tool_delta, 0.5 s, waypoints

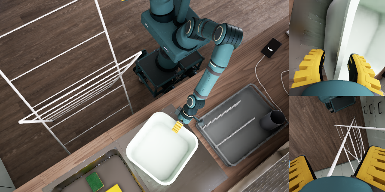R -73 1059 990, 0 100 0, 37 0 -93, 87. L 240 1352 367, -32 86 -40, -52 -51 -68, 47. Camera 2365, 4 93 37, 100 -5 0

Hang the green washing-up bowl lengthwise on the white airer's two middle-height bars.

R500500500 L500500500500500500454
